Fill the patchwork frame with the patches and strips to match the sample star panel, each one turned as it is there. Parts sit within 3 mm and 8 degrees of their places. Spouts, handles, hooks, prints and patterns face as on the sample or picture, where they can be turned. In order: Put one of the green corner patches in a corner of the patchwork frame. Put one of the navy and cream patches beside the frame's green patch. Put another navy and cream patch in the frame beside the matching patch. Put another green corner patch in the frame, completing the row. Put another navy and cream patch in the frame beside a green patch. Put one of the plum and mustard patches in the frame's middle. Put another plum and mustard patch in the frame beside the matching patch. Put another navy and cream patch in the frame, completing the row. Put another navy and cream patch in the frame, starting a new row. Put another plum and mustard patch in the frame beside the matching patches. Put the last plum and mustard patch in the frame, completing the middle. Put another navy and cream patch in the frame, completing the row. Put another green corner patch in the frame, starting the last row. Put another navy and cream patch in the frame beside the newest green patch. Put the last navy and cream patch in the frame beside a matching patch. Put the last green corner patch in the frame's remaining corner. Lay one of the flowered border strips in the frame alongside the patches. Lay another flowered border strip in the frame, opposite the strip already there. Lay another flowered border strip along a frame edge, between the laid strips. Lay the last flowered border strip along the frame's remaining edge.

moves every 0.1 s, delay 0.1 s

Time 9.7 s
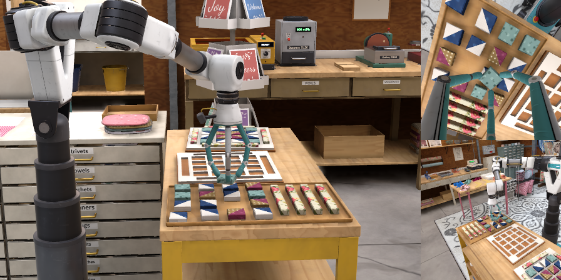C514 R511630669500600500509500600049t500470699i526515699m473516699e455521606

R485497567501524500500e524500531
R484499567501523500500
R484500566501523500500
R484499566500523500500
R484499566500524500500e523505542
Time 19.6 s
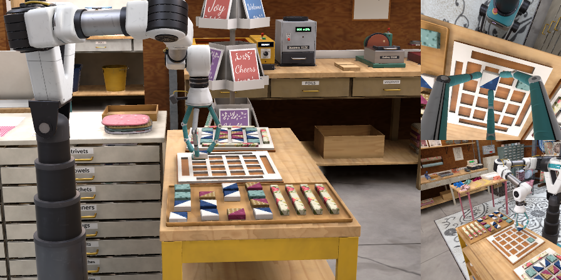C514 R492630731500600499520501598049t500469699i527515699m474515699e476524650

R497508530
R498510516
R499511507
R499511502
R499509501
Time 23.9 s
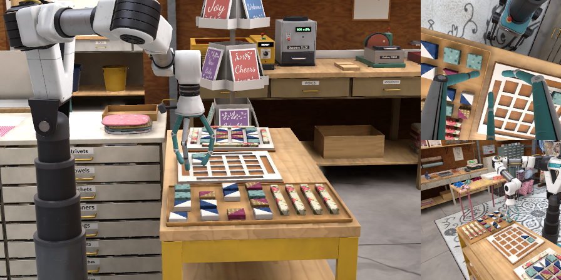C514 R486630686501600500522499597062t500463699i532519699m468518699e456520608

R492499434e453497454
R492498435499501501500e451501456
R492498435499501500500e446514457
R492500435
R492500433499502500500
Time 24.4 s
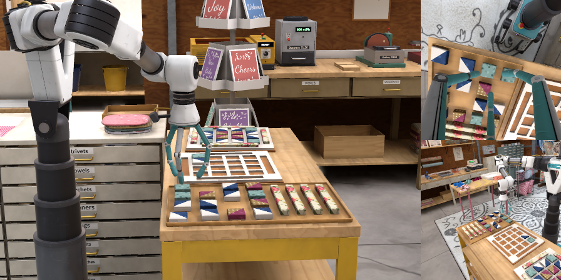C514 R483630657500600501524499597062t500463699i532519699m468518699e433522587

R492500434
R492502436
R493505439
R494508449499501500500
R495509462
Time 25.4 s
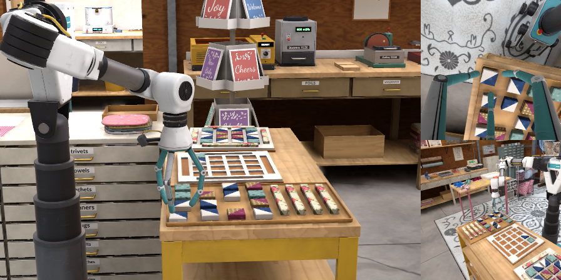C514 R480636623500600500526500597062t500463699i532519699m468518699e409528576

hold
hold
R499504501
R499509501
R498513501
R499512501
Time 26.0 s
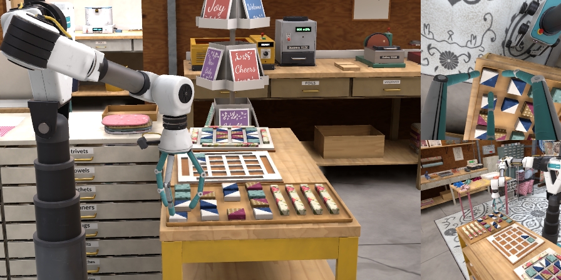C514 R480639623500600500526500597062t500463699i532519699m468518699e410529576

R499508501
R499505501t500502500i498499500m502499500
Rt500505500i496498500m504498500
R499499501m504498500
Rt500505500i496498500m504498500
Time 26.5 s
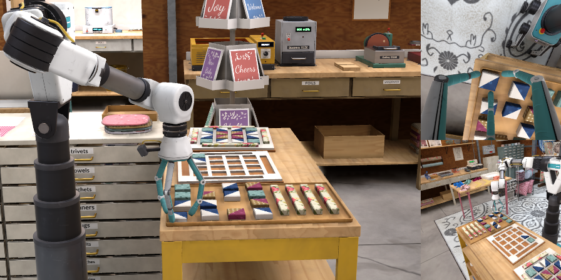C514 R480642623500600500526500597055t500467699i530517699m470517699e411530576

Rt500500501i500499500m501500500
R499498501t500504499i494496499m506497499
R499496501t500505498i493496498m507496498
R499490501t500506498i492496498m507495498
R499483501500501500500m507496499
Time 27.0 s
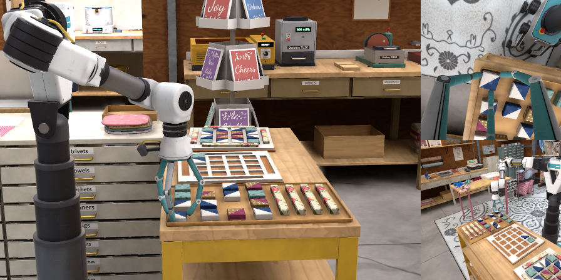C514 R480641623500600500526500597049t500470699i527515699m473515699e410530576

R499477502500502500500t500505500
R500474505500504500500
R501477512500509500500
R503482522500515500500
R504488536500520501500
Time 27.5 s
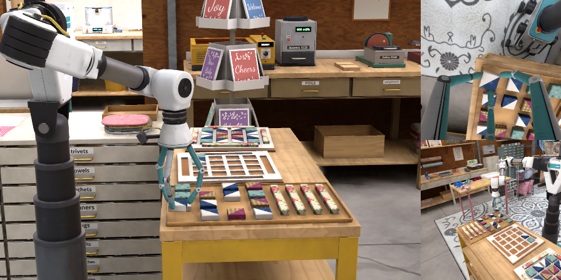C514 R480632625500600500533500595049t500470699i527516699m473515699e410528576

R506492548500522501500
R507495557500522500500
R507498561500522500500e544497519
R508498563500523500500i493495499m508497498
R508499564500523500500
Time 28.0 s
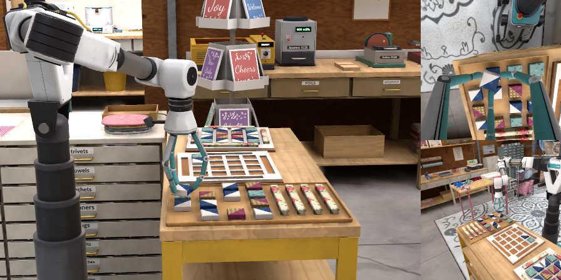C514 R483630646500600500561500579049t500470699i527516699m473515699e428526584

R508499564500523500500
R508499564501523499500e544503531
R507499563501523499500e542503533
R508499563501523499500e541503536
R508499563500522500500e541504540
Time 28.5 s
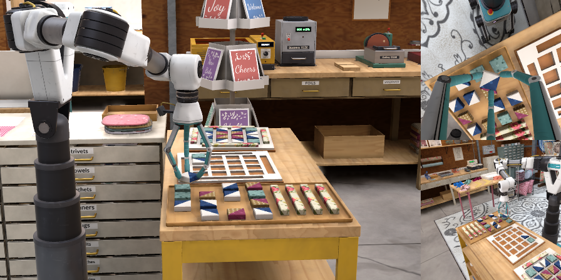C514 R486630674500600500584500554049t500470699i528515700m474516699e449527599

R508499563500522500500
R508499564500522500500
R507499564501523500500i491497498
R508499563501523500500e530508548
R507500562501523499500e527507549
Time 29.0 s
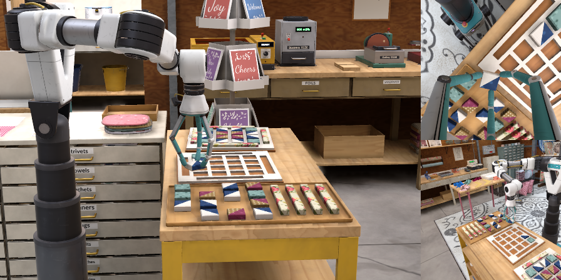C514 R490630701500600500597501522049t500470699i527516700m474516699e465531621

R507501559500523499500
R506504554500522499500
R505507542500521500500
R503509529501519500500
R501510516501513500500t500504499i493495498
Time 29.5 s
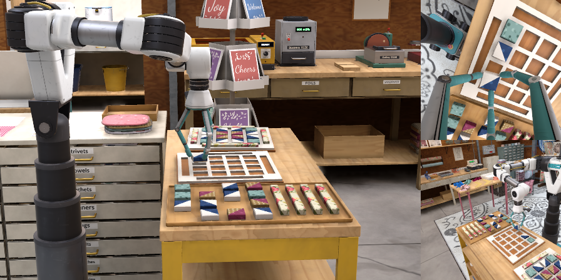C514 R493632724499600499599500489049t500470699i527516699m474516699e473535640

R500510507501507499500
R499510502
R499509501
R500507501
R500504501i492497498
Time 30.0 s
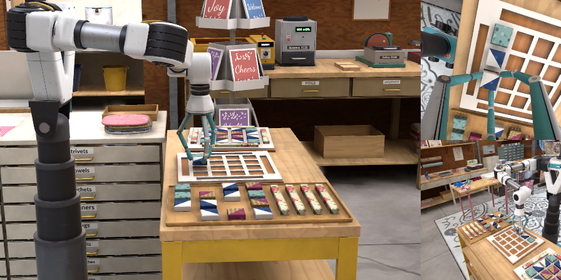C514 R493637727500600500598500480049t500470699i528515699m474516699e473538641

R499502501
hold
hold
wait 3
R499502500
R499505500499500500500
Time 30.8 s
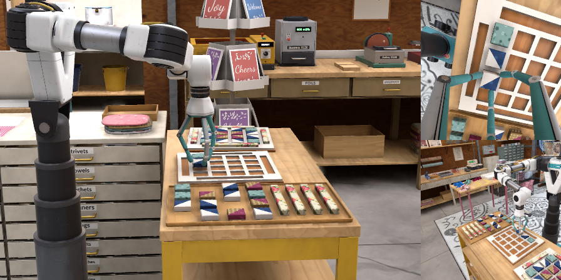C514 R493638727500600501598500480049t500470699i527516699m474516699e473539641

R499506501
R499504502
R498502501
R498501499
hold
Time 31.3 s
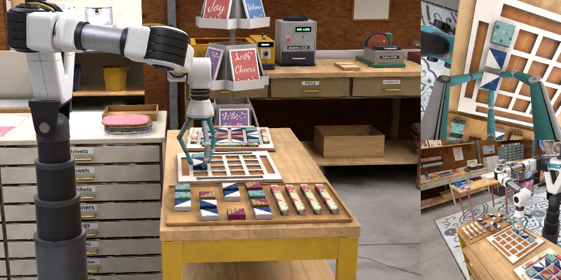C514 R493640727500600500598500480049t500470699i527516699m474516699e473540641

R499500501
hold
hold
hold
hold
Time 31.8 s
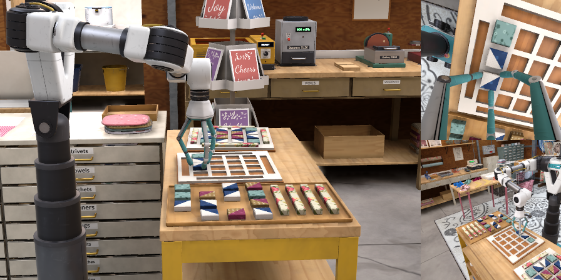C514 R493640727500600500598500480049t500470699i527516699m474516699e473540641

R500500501t500502499i496498499m504498499
R500502501t500500501i500500501m500500501
Rt500499500i501500500m499501500
Rt500498500i501501500m499501500
R499498501i501501499m498501499
R499496501
R499491501t500499500m499500500e500492497
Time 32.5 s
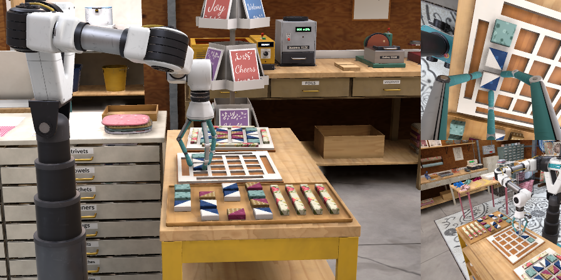C514 R493641727500600500598500480054t500467699i529517699m471517699e473541641

R499485501t500499500e500488496
R500479500t500499500
R501476497t500496500i503501500m497501500
R507479489
R513484479
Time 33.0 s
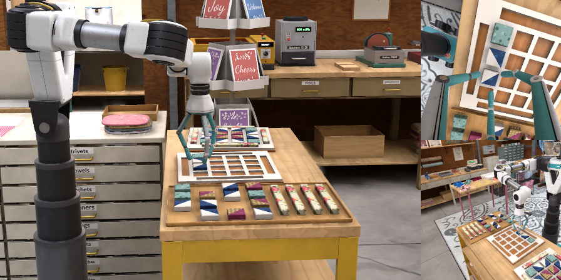C514 R493634726500600500598500480059t500464699i531518699m469518699e473535639

R521489466
R526493457
R530496451e486493467
R531498450e485494468
R532498449e486495472
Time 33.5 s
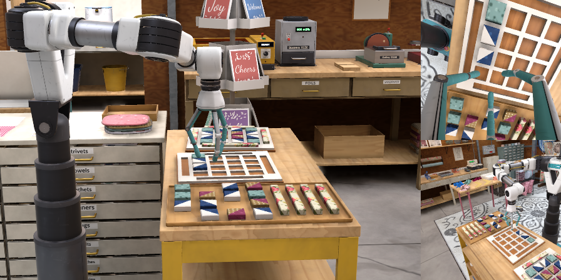C514 R504630709500600500598500480061t500463699i532518699m468518699e468532627

R531499449e486498474
R531499449e487499477
R531499450e488500480
R532499450e490500484
R532499450e490501485
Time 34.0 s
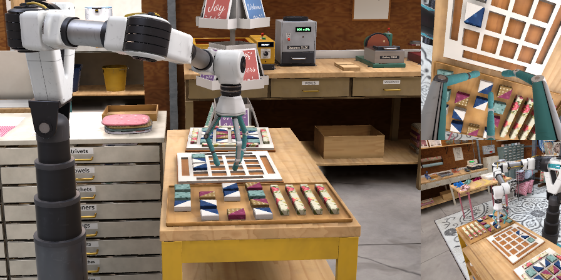C514 R518630687500600500598500480061t500463699i532518699m468518699e463531617

R531502451e492504488
R529505453e493504491
R523508461
R517509471
R509510484
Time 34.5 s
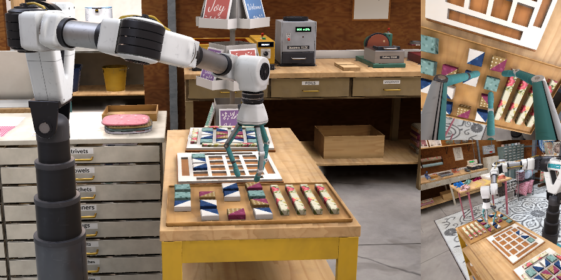C514 R531632667500600500598500480061t500463699i532518699m468518699e461533614

R504510494
R501508499
R499505501500501499500
R499502501
hold
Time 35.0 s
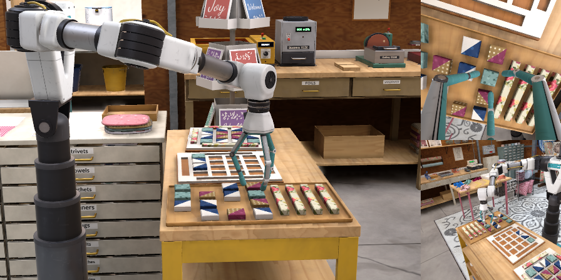C514 R533636664500600500598500480061t500463699i532518699m468518699e461535614

hold
hold
R499504501
R499509501
R500512500
R500511500
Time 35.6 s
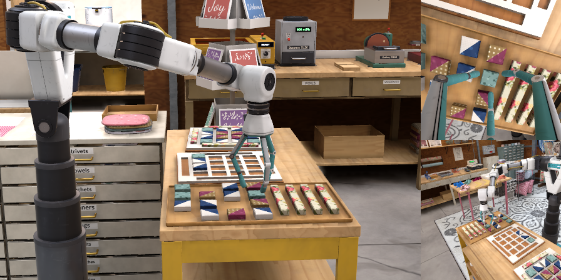C514 R533639664500600500598500479061t500463699i532518699m468518699e461537614

R500508500
R499505501t500502500i498499500m502499500
Rt500505500i496498500m504498500
hold
R499498501t500505500i496498500m504498500
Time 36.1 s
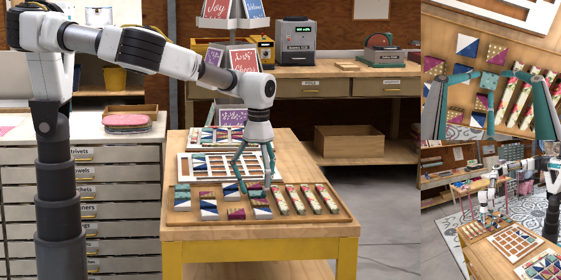C514 R534642663500600500598500479055t500467699i530517699m470517699e461538615

Rt500504500i496498500m504498500
Rt500501500i499500500m502499500
R499496501t500505499i494496499m507496499
R499490501
R499483502t500506499i492496499m508496498
R498477502m507496498
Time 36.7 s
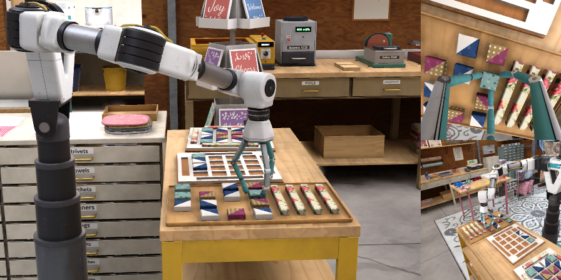C514 R533640663500600500598500479049t500470699i527515699m473516700e461537614

R497474504e499486497
R492476509
R486482518
R477488530500500501500
R469492540
